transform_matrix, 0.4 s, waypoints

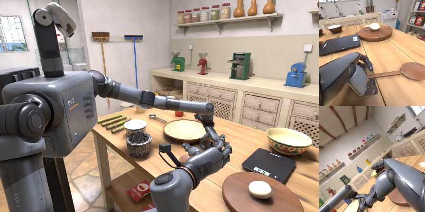R 556 -109 262, 4 99 -13, 98 -2 18, 96, tips 17 -13 122, 29 106 123, 6 107 125, -18 107 121. L 645 243 4, -40 -29 -87, -70 71 8, 11, tips 17 -27 107, 26 -66 109, 6 -44 75, -13 -40 66. Camera 451 -614 563, -6 94 -33, 100 6 -2
right matrix: -0.172 0.984 0.044 0.556 0.135 -0.021 0.991 -0.109 0.976 0.176 -0.130 0.262; gripper: 0.096; thumb: 0.017 -0.013 0.122; index: 0.029 0.106 0.123; middle: 0.006 0.107 0.125; ring: -0.018 0.107 0.121
left matrix: -0.595 -0.699 -0.396 0.645 -0.643 0.710 -0.288 0.243 0.483 0.083 -0.872 0.004; gripper: 0.011; thumb: 0.017 -0.027 0.107; index: 0.026 -0.066 0.109; middle: 0.006 -0.044 0.075; ring: -0.013 -0.040 0.066

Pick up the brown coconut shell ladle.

right matrix: -0.171 0.984 0.044 0.556 0.136 -0.021 0.991 -0.109 0.976 0.176 -0.130 0.262
left matrix: -0.594 -0.699 -0.399 0.645 -0.643 0.710 -0.287 0.243 0.483 0.086 -0.871 -0.002; ring: -0.013 -0.040 0.067
